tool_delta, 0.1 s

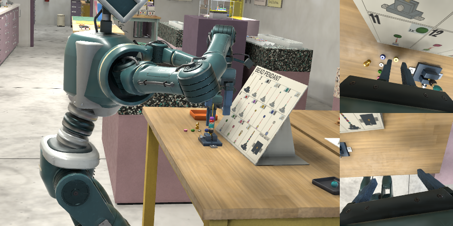R 161 329 1504, 0 100 -1, 36 -1 -93, 110. L 185 491 1921, 0 100 -1, 20 -1 -98, 26. Base. Camera 1383, 1 23 97, 100 -6 0

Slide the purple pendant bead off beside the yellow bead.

R500500500 L496514447500500500500 B500500500
